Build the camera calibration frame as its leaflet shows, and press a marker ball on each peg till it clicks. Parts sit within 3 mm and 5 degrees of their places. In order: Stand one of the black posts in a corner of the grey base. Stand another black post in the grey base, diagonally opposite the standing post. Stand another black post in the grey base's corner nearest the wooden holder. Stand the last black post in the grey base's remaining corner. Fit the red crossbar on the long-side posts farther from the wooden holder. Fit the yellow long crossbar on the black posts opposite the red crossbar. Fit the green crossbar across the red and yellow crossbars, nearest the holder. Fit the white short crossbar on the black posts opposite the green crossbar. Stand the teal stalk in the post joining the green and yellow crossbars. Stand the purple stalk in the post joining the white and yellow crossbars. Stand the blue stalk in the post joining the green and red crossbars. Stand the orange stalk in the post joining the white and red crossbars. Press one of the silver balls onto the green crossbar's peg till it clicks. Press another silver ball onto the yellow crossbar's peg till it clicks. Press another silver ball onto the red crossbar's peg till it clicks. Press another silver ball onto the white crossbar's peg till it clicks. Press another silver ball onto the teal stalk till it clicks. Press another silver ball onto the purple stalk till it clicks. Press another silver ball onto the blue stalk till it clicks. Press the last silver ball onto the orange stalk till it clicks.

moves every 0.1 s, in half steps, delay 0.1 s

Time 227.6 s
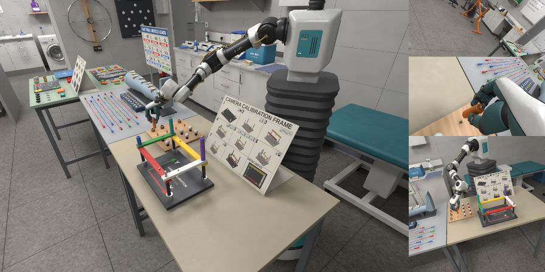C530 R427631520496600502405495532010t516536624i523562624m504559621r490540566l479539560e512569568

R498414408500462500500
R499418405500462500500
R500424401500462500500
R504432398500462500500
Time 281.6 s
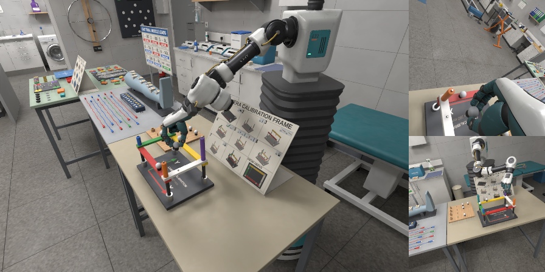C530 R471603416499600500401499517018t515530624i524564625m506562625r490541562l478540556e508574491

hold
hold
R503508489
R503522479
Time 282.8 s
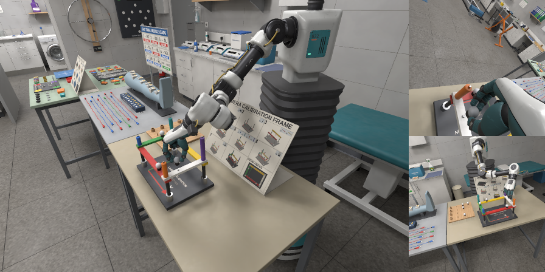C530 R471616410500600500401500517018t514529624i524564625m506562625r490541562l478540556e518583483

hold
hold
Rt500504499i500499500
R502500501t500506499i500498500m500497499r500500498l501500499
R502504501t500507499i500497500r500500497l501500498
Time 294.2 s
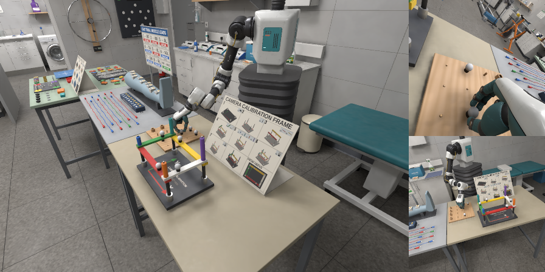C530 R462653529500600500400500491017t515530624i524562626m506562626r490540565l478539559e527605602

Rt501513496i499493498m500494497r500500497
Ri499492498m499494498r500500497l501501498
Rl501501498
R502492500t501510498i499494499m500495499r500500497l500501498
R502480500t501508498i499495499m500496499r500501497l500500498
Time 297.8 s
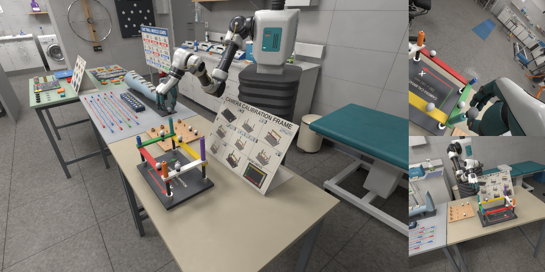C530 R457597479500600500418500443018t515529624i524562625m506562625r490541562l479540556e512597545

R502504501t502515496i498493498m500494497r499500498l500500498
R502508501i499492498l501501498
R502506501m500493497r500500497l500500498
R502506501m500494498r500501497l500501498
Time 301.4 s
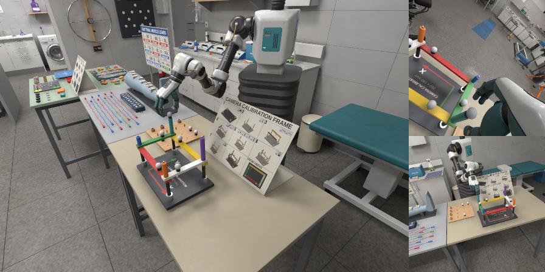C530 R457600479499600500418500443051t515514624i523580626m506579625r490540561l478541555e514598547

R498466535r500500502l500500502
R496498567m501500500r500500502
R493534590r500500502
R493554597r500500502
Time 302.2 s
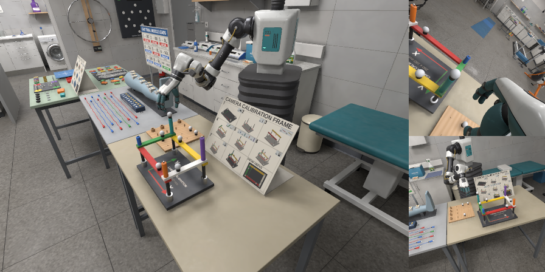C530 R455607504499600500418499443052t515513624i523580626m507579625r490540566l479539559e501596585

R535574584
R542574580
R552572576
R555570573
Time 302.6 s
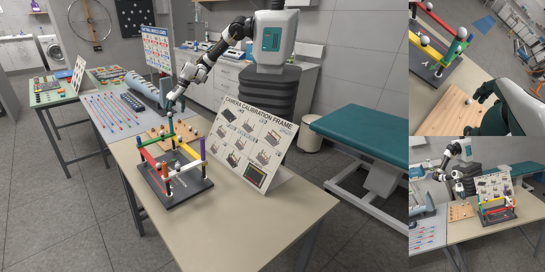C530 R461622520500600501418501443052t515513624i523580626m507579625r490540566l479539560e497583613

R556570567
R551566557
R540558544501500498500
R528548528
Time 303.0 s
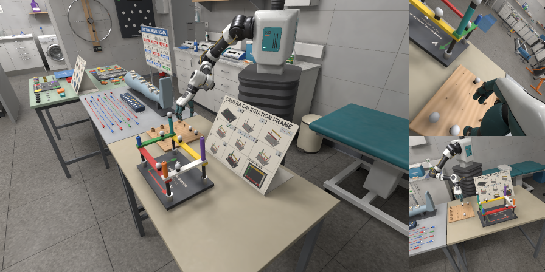C530 R471636534500600501418500443052t515513624i523580626m507579625r490540566l479539560e507580627

R514540513
R504530501
R501516496
hold
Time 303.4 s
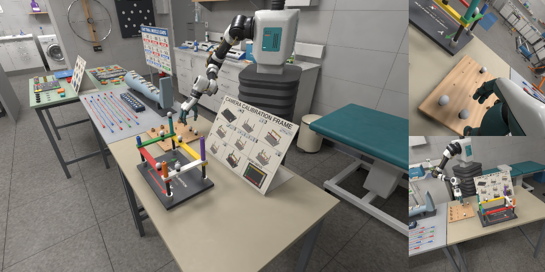C530 R475644538501600501418502443052t515513624i523580626m507579625r490540566l479539560e516585629

hold
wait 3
R499500496
R499500494
hold
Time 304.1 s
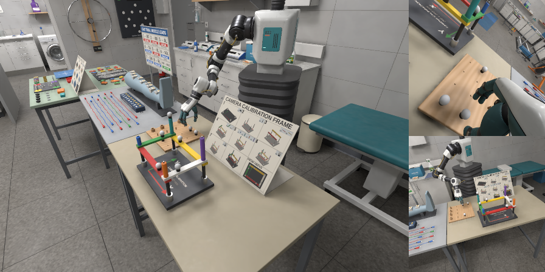C530 R475645538501600501418502443052t515513624i523580626m507579625r490540566l479539560e517586628

hold
hold
R503512497499500502500t500512500i500488499m500489500
R503526497i500488500m500488500
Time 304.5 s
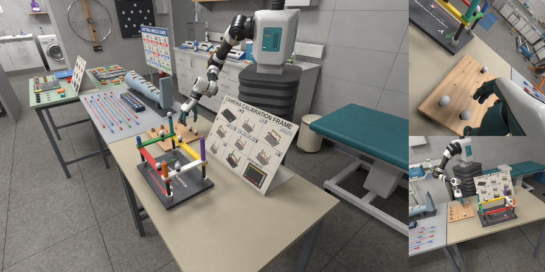C530 R474645538501600501418501443051t515513624i523580626m507579625r490540566l479539560e518586628

R503536497t500512500i500488500m500488500
R501532496t500510500i500490500m500490500
R501526496t500508500i500494500m500495500
R500514498t500503500i500495500m500496500
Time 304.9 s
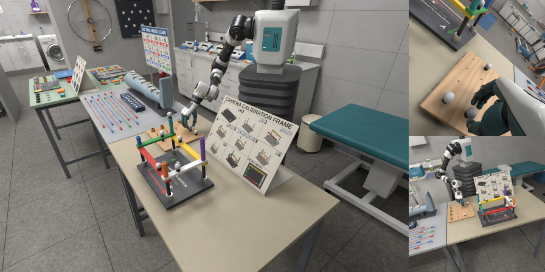C530 R475652538500600501418500443022t515528624i523565626m507564625r490540566l479539560e524591626

R500506498t500501500i500499500m499500500
Rt500506498i500496499m499496499r500500499l500500499
Rt501515495i499493497m499493497r500500497l500500497
Rt502518494i499491497m500491497
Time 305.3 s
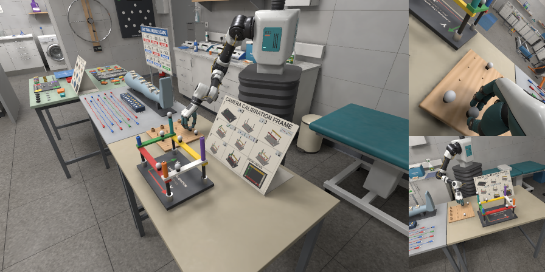C530 R474654538500600500418500442017t515530624i524562625m506562625r490540565l479539559e525592625

R501498498t501515495i499493497m500493497r500500497
Rt501515496i499491498m500492497r500500497l501501498
Rl501501498
R501492498t501511497i499494498m500494498r500500497l501501498
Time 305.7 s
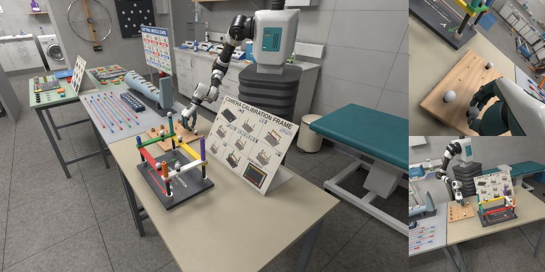C530 R474654538500600500418500443015t515531624i524561625m506562625r490540562l479540556e525592625

R501480498t501508498i499496499m500496499r500500497l500500498
R501466489t500506498i499497499l500500498
R501458477498502500500t500505499m500497499r500501498l500500498
R503454454498506499500t500504499i499497499l500501499
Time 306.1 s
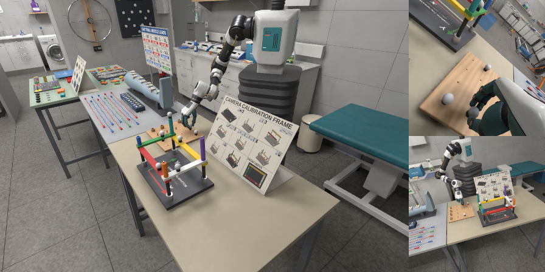C530 R474650537500600500418500443017t515530624i524562625m506562625r490540559l479540553e523591626

R509448426497510495500t500504499m500498499r499502500
R516442405494510491500t500503499i499498499l500500501
R525436399493506489500r500500502
R527434401495500487500i500499500m500499500l500499502
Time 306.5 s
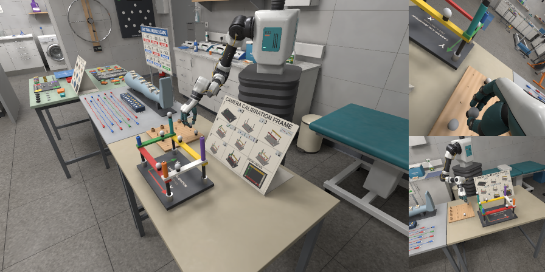C530 R476640523504600496415501448018t515529624i524561625m506562625r490542558l478541553e526600614

R529436402494494485500i500499500r500499502
R524438397494484485500t500503500r500500502l501499502
R515444395493474487500
R506446391493466487500
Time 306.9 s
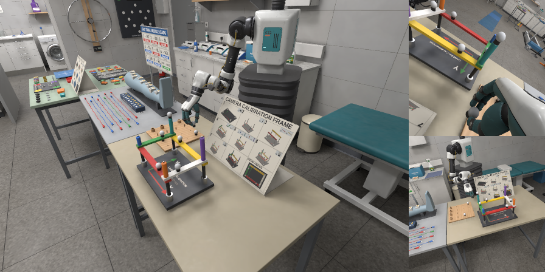C530 R482628503514599493419507442018t515529624i524562625m506562626r490541561l479540555e530609590

R502446392491464490500
R502442399490462492500
R503438403488460495500
R502434409489460497500r500500501
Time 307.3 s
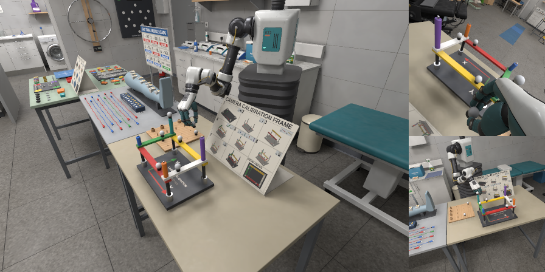C530 R482617483522597492436508423018t515529625i524562625m506562626r490541561l479540556e524607569

R501430413489460499500
R502428417488460501500
R505426419488460501500
R505430420488462503500
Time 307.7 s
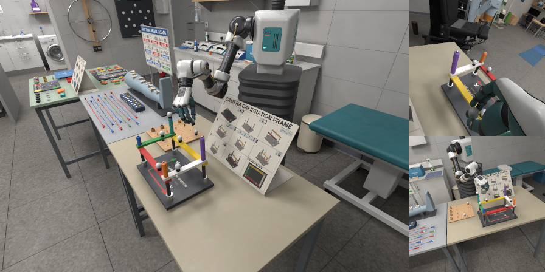C530 R482604466525597492460503409018t515529625i524562625m506562626r490541562l479540556e516601551

R505434420489462507500
R507446420492462510500
R510460417495462514500
R517474420498464517500
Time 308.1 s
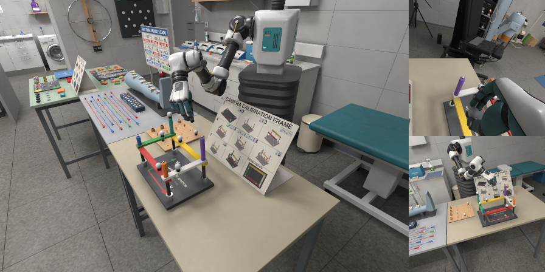C530 R483593450523597493485496401018t515529625i524562625m506562626r490541562l479540556e513591535

R525476424500464518500
R530474429501462520500
R534470436501462520500
R539470441500464518500
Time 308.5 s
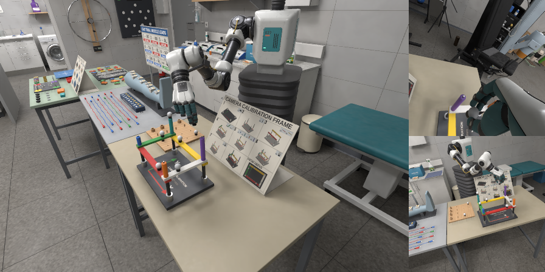C530 R486589435512599498511497401018t515529625i524562625m506562626r490541562l479540556e516579519

R542468446500464518500
R535484458499470515500
R523510476498482509500
R510532491499492504500
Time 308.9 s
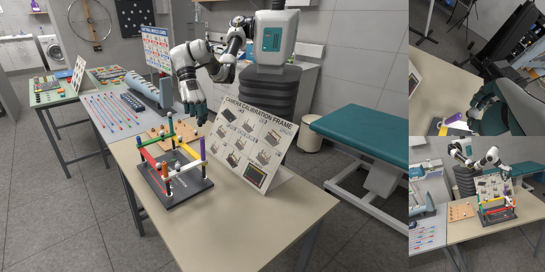C530 R493586425501600500533499406018t515529625i524562625m506562626r490541562l479540556e521568509

R504534499
R504522501
R505510503
R504500501
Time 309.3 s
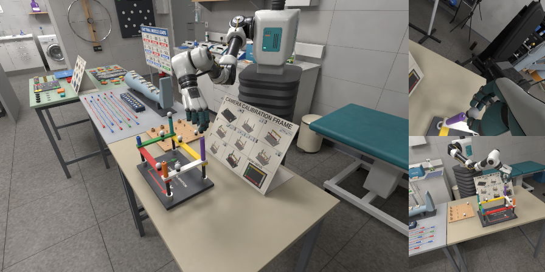C530 R493592425500600500535500406018t515529625i524562625m506562626r490541562l479540556e522570509

hold
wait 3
R503496503
R503494505
hold
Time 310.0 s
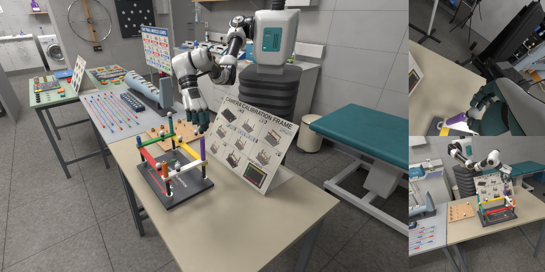C530 R493592425500600500535500406018t515529625i524562625m506562626r490541562l479540556e522570509

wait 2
Rt501504499m500498499l500500501
R504500501t502509497i499496499m500496498r500500499l500501500
R504504501t502514496i499493498m500493497r500500497l500501498
R505508503t502514496
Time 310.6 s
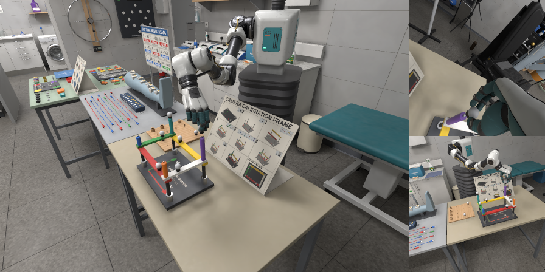C530 R493592425500600500535500406017t516530624i524562625m506562625r490541562l479540556e522570510

R505508503t501514496i499492498m500493497r500500497
R505506503r500501497l500501498
R504506501
R502506501l500501498
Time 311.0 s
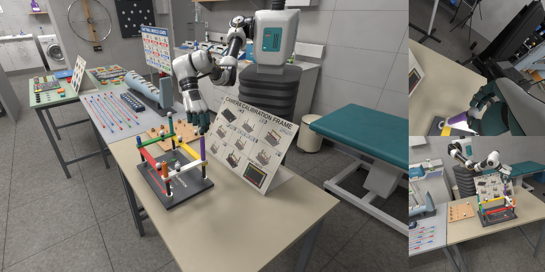C530 R494594425500600500535500406016t516531624i524561626m507561625r490541559l479541554e523571510

R502508501r499501498l500500498
R502506501
R502506501
R502504501
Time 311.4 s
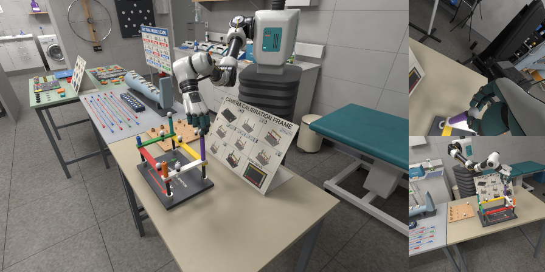C530 R494596425500600500535500406016t516531624i524561626m507561625r490543556l478542551e523572511

hold
hold
hold
R504498501t501517495i498491497m499492497
R504500501t502526490i497486495m499487495
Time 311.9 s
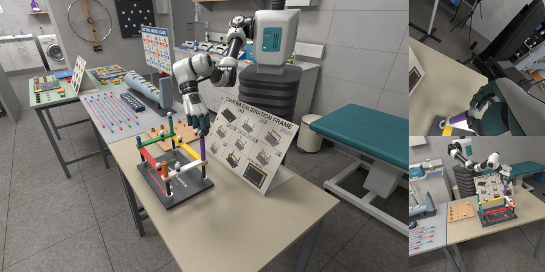C530 R494597425500600500535500406016t516531624i524561626m507561625r490543556l478541551e523573511

R504502501t502529488i497485494m499486494
R502504501t502530487i497484493m499485493
R502506501i497484494
R502510501m500485493
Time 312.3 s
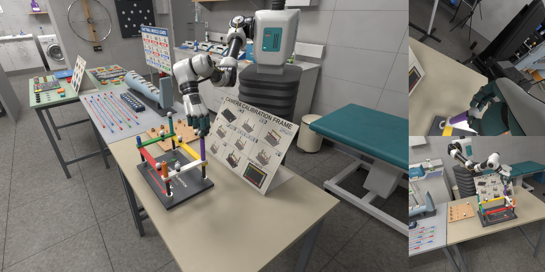C530 R494597425500600499535499406014t516532624i524561625m505561625r490543556l478541551e523573511

R502512501t503529488
R502516501
R503518503
R503520503
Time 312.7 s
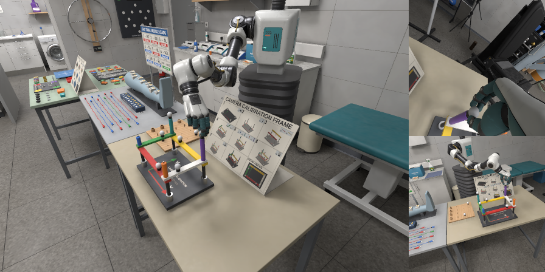C530 R494598425500600499535499406014t516532624i523561625m506561625r490543556l478541551e523573511

hold
R502522501
hold
R503520503
hold
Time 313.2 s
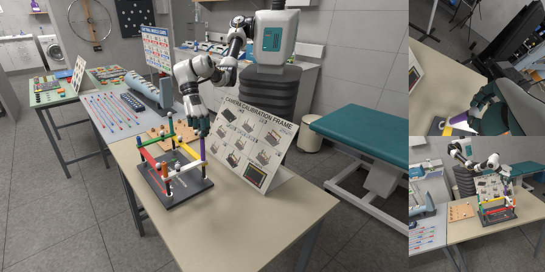C530 R494598425500600498535498406014t516532624i523561625m506561625r490543556l478541551e523573511

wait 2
R502516501t500515495i499491497m500492497
R502510501t499500500i500499500m500499500
R503506503t500498500i500502500m500502500
R503502503t500497500i499505500m500505500
R503500503t500491500i500511500m500511500r500499502l500499501
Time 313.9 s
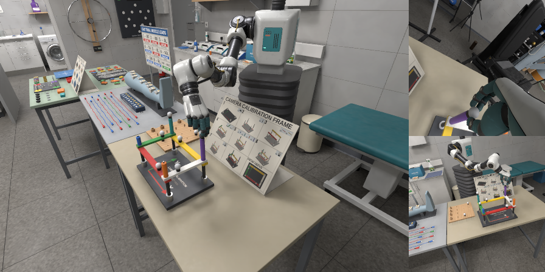C530 R494598425500600499535499406019t516529624i523562626m506562625r490543556l478541551e523573511

R502490501t500482500i500518500m500519500r501497503l501497503
R503478503t500486500i500514500m500515500r500498506l501498505
R503468503t499492500i500508500m500508500r500499504
R500458508500502500500r500500503
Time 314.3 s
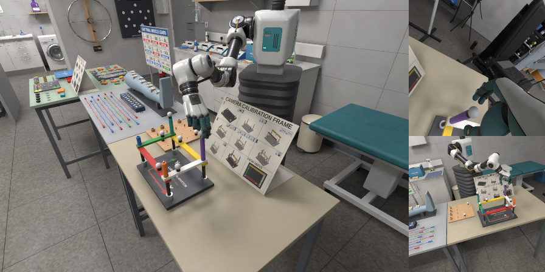C530 R494597425500600500535500406051t516514624i523579626m507580625r490540560l479539555e523573511

R494454518500504500500r500500502l500500502
R478464545500506500500r500500502
R461480576500510500500r500500502l500500502
R450492599502512500500r500500502
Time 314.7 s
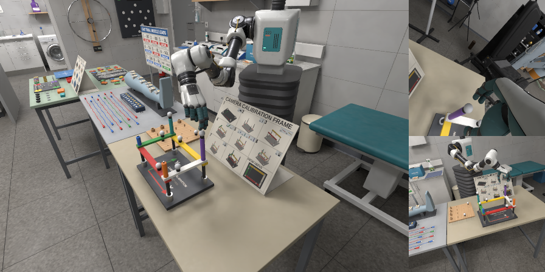C530 R491590431500600499532499405052t515513624i523580626m507580625r490540563l478539557e521573512

R450494607502514500500r500500502l501500502
R454496608502514500500r500500502
R461498610502514500500
R470498612502514500500
